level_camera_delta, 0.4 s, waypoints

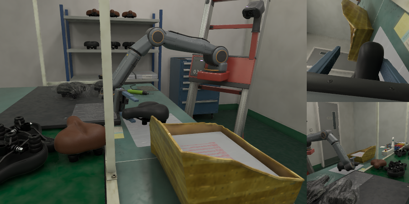R -89 323 995, 61 12 -78, -14 99 4, 97. Camera 423, 0 27 96, 100 -1 0

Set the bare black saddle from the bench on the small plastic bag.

R500499500500500500441
